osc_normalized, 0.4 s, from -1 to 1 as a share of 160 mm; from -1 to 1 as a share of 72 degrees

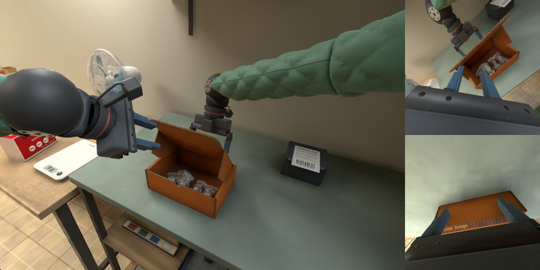R 779 125 64, -34 -1 -94, 1 -100 0, 110. L 587 169 218, 78 -12 -61, -56 -56 -60, 40. Base. Camera 307 -101 452, 76 39 -52, 47 -88 3

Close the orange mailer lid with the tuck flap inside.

[-0.003, -0.001, -0.001, 0.000, 0.000, 0.000, -1.00, 0.060, -0.129, 0.118, 0.182, 0.077, -0.125, 0.27, 0.000, 0.000, 0.000]
